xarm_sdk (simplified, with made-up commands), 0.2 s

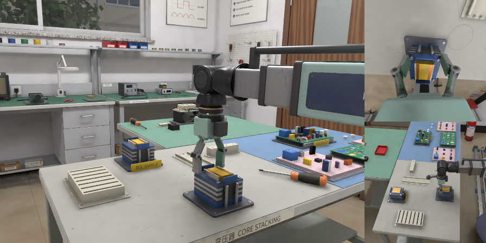R 621 50 79, 0 0 -100, 12 -99 0, 71. Base. Camera 25 510 343, 83 -52 -19, -53 -85 2
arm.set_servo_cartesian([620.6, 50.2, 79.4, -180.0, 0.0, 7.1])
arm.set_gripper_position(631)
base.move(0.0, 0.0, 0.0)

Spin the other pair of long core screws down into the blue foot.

arm.set_servo_cartesian([620.6, 50.2, 79.5, -179.9, 0.0, -16.4])
arm.set_gripper_position(531)
base.move(0.0, -0.1, 0.0)
